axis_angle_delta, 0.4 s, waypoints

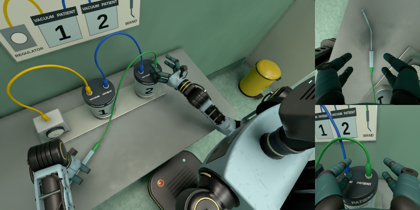R 523 -77 229, 100 1 -3, 0 -100 -3, 71, tips 18 -43 131, 19 43 131, -19 44 131, -19 -43 131. L 408 431 135, 0 0 -100, 95 32 0, 69, tips 19 43 131, 19 -43 131, -19 -43 131, -19 43 131. Base. Camera 199 343 831, 27 -40 -88, -67 -73 13

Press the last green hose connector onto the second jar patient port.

right position: -0.2 0.0 0.2; gripper: 7.0; thumb: 0.0 0.0 0.0; index: 0.0 0.0 0.0; middle: 0.0 0.0 0.0; ring: 0.0 0.0 0.0
left position: -0.2 0.1 0.0; rotation: -0.04 -1.00 0.08 0.1; gripper: 6.9; thumb: 0.0 0.1 0.0; middle: 0.0 0.0 0.0; ring: 0.0 0.1 -0.1
base: -5.8 1.0 0.0
